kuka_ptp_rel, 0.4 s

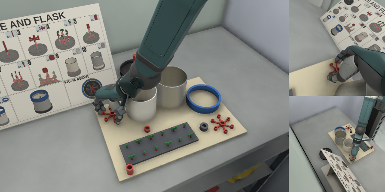R joints -30 67 92 -17 7, 580 317 24, -2 7 -100, 91 41 1, 53, tips 15 13 125, 21 81 125, 4 82 125. Torso joints 817. Base. Camera 131 447 573, 61 -34 -72, -50 -87 -1

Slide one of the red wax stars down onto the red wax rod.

PTP_REL {A1 0.01, A2 -2.32, A3 1.47, A4 0.86, A5 -0.01}
GRIP(37.8)
